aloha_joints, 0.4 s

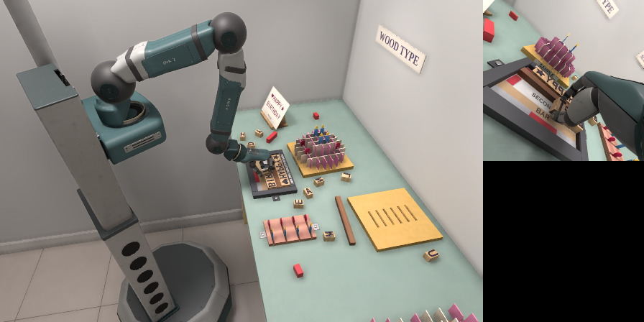R joints 32 66 131 -70 -1, 427 -217 35, 23 -16 -96, 82 -50 28, 14, tips 15 27 124, 15 68 125, 7 45 62. Torso joints 817. Base. Camera -128 -844 824, 44 61 -66, 79 -62 -5
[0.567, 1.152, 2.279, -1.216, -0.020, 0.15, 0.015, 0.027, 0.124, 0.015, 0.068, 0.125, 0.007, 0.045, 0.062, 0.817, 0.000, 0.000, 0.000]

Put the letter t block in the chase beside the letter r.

[0.574, 1.169, 2.262, -1.222, -0.016, 0.00, 0.017, 0.046, 0.119, 0.018, 0.050, 0.120, 0.007, 0.045, 0.062, 0.817, 0.000, 0.000, 0.000]
